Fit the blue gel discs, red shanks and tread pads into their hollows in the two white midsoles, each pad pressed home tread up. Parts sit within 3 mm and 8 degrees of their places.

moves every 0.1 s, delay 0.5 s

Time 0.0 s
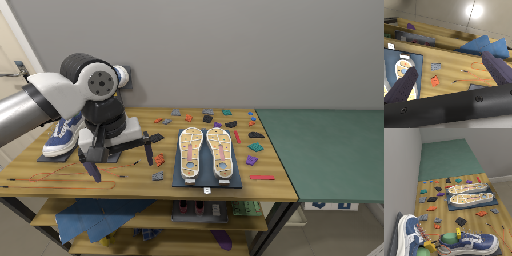C538 R456585315500600499408499461110e405546244

hold
B500499500
B500496500
B501491500
B502486500
B502482500
B502479500
B503475500
B503472500
B504468500
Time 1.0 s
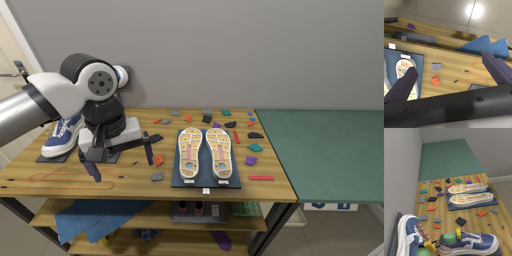C538 R456585315500600499408499461110e406546245

B504465500
B504463500
B504461500
B505459501
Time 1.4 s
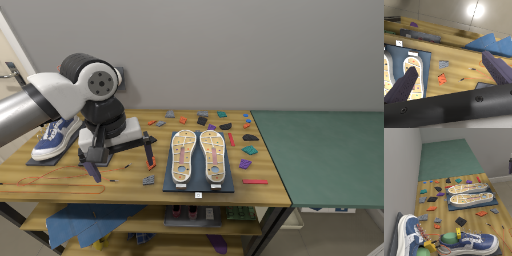C538 R456585315500600499408499461110e406546245

B505458501
B505457500
B505457500
B505457500
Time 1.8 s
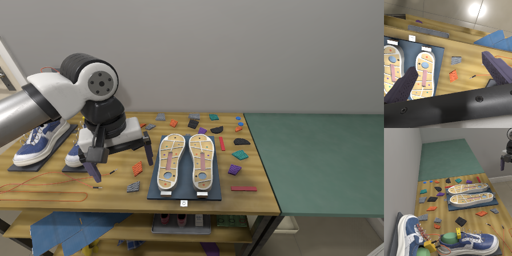C538 R456585315500600499408499461110e405546244

B504457500
B504457500
B505459500
B505461500
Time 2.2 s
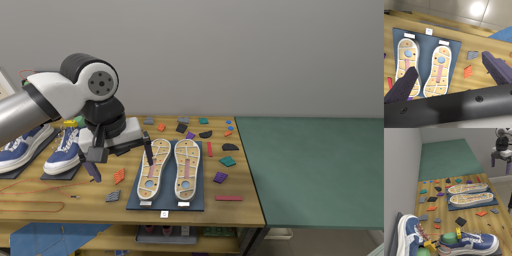C538 R456585315500600499408499461110e405546244

B504463500
B503466500
B503469500
B503472500
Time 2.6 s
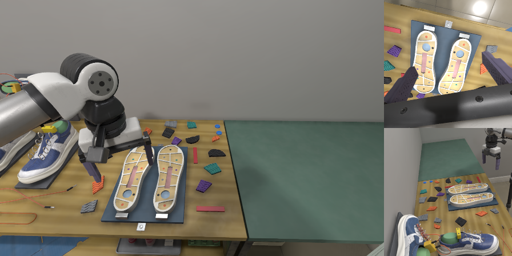C538 R456585315500600499408499461110e405546244

B503475500
B503479500
B502483500
B501487500
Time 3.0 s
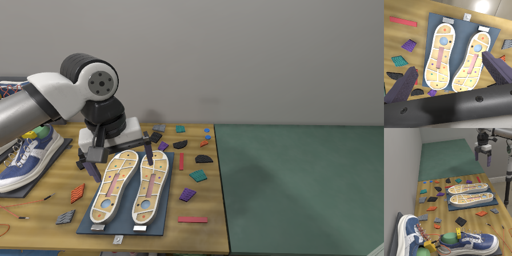C538 R456585315499600499408499461110e405546244

B501491500
hold
hold
hold
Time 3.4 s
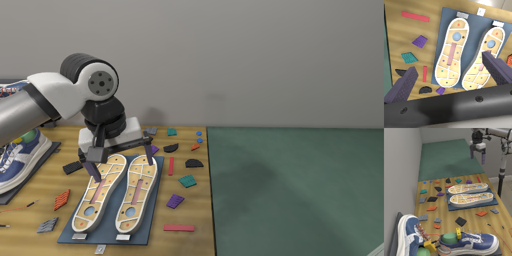C538 R456585315499600499408499461110e405546244

hold
hold
R503500505500497500460
R506500512500492500460
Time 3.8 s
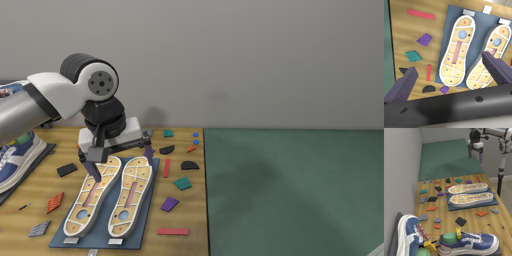C538 R456585315499600499408499461110e405546244

R512500523500485500460
R518500532500479500460e509486535
R522500540500475500460e510492547
R524500545500471500464e511500555
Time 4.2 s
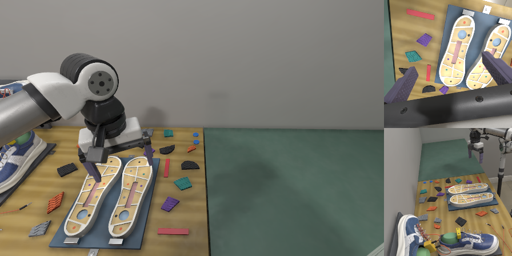C538 R456585315500600499408499461110e405546244

R526500548501470500500e513505557
R526500548501470500500e518503553
R525500547501469500500e521504550
R525500547501469500500e524504548
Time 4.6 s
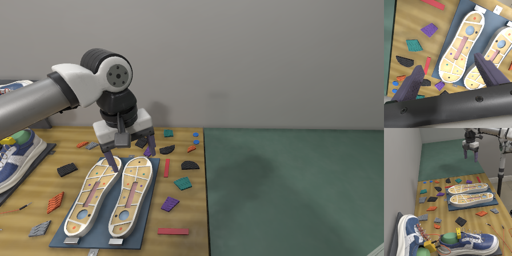C538 R461585325500600499418499442079e408541254

R526502548501470500500e528499543
R526503548501470500500e530503542
R525506547501470500500e530510541
R524511546501470500500e531509537
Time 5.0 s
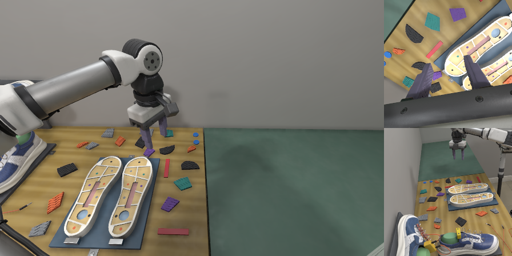C538 R472585345500600499451499413046e415541278

R523517545501471500500
R522522543501473499500
R520530539501475499500
R518537535501478500500
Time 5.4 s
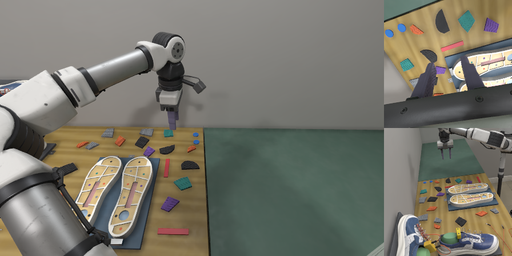C538 R484585365499600499495499400043e427542298

R515543529501482500500
R511547523501486500500
R507550517501490500500
R505549511501493500500
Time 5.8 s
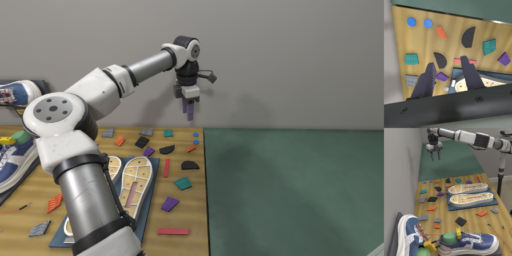C538 R494592385500600499538499408043e441546313

R503543506500496500500
R501534504500498500500
R500524502
R500514500
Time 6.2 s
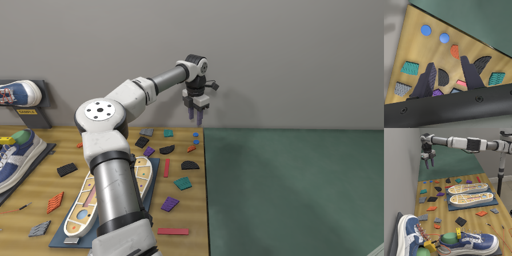C538 R501610397500600499562499422043e452555323

R500506500
R500502500
hold
hold
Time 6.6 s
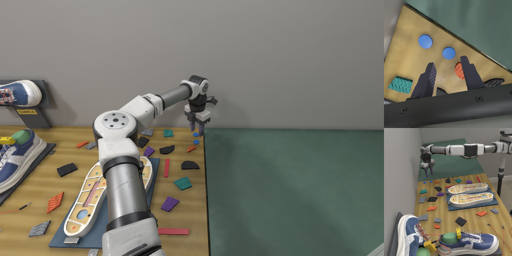C538 R503629401500600499568499427043e454564326

R499501498
R499504496
R499509497
R500514499
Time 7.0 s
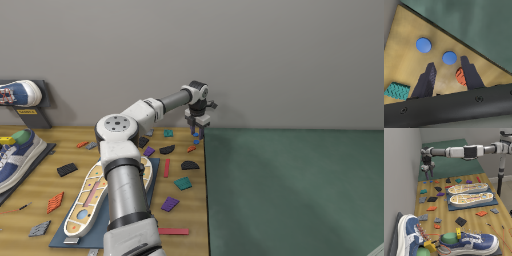C538 R503633401500600499568500427043e454566326

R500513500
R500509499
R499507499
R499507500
